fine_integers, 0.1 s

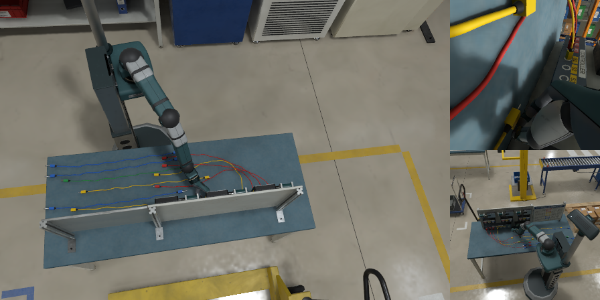R 240 -659 903, -36 -73 -58, 91 -40 -6, 0, tips 15 37 125, 16 55 126, 6 43 75. Base. Camera 38 -1050 2802, 21 32 -92, 95 -30 11
24004,-65906,90275,20293,13720,-10994,0,1507,3735,12470,1646,5543,12568,617,4328,7456,0,0,0

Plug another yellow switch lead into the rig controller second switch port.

24231,-64526,89555,20216,13808,-10953,0,1523,3736,12474,1644,5560,12573,614,4330,7469,-24,0,-3
